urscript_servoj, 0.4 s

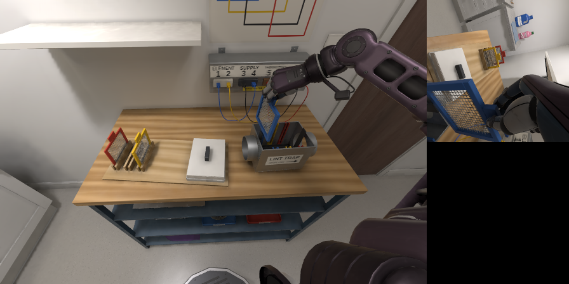R joints 112 85 -96 100 118 -63 -75, 473 -346 293, 51 -9 -85, 21 98 2, 4, tips 12 33 105, 18 50 105, 3 50 105, -8 34 56, -18 33 50. Torso joints 697. Base. Camera 125 -31 568, 64 -23 -73, -34 -94 0
servoj([1.9626, 1.4750, -1.6744, 1.7513, 2.0518, -1.1025, -1.3019])
rq_move(242)
set_thumb([0.012, 0.033, 0.105])
set_index([0.018, 0.050, 0.105])
set_middle([0.003, 0.050, 0.105])
set_ring([-0.008, 0.034, 0.056])
set_little([-0.018, 0.033, 0.050])
set_torso([0.697])
set_base([0.000, 0.000, 0.0000])

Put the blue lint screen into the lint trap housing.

servoj([1.9523, 1.5150, -1.6517, 1.6755, 2.1012, -1.1844, -1.4157])
rq_move(255)
set_thumb([0.013, 0.048, 0.100])
set_index([0.018, 0.043, 0.103])
set_middle([0.004, 0.043, 0.102])
set_ring([-0.008, 0.034, 0.055])
